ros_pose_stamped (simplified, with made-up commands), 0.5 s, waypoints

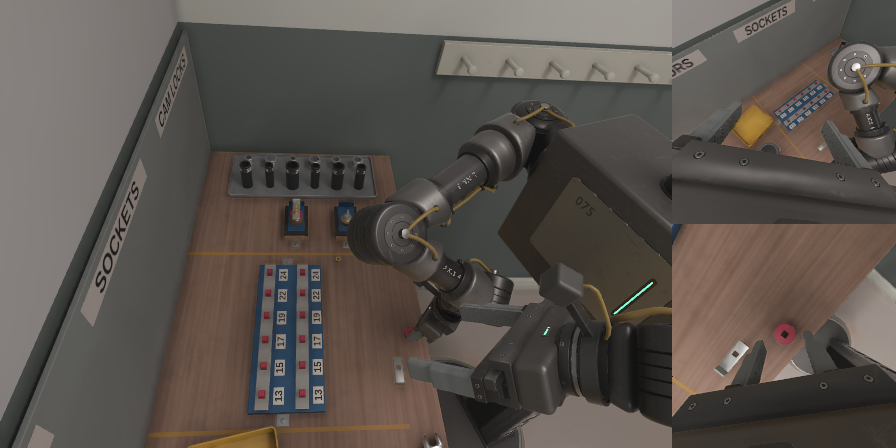R 284 -128 49, 15 -22 -96, -84 -55 0, 52. L 472 63 516, 47 -63 -62, -88 -40 -26, 110. Base. Camera 689 191 935, -29 -58 -76, -93 36 7
right_pose: {position: {x: 0.2844, y: -0.1276, z: 0.0492}, orientation: {x: 0.872, y: -0.471, z: 0.118, w: 0.063}}
right_gripper: {position: 0.0519}
left_pose: {position: {x: 0.4718, y: 0.0628, z: 0.5155}, orientation: {x: 0.725, y: -0.535, z: 0.415, w: 0.126}}
left_gripper: {position: 0.1100}
base: {forward: 0.0000, left: 0.0000, turn_left: 0.000}

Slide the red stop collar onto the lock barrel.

right_pose: {position: {x: 0.2874, y: -0.1332, z: 0.0162}, orientation: {x: 0.871, y: -0.473, z: 0.118, w: 0.062}}
left_pose: {position: {x: 0.4719, y: 0.0629, z: 0.5155}, orientation: {x: 0.725, y: -0.535, z: 0.414, w: 0.126}}
base: {forward: -0.0001, left: 0.0000, turn_left: -0.001}
